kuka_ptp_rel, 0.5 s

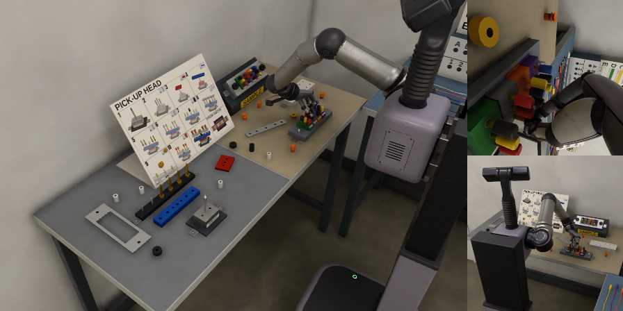R joints 120 -11 -11 87 -22 -77 92, 396 -250 918, -67 3 -74, -8 -100 3, 2, tips 13 27 105, 14 46 106, 5 37 56, -8 35 50. Torso joints 786. Base. Camera -48 1016 1833, 40 -64 -65, -85 -53 0

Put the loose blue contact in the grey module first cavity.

GRIP(6.2)
SET_thumb({thumb_x -1.9, thumb_y -13.4, thumb_z 2.9})
SET_index({index_x -1.5, index_y 7.6, index_z 2.5})
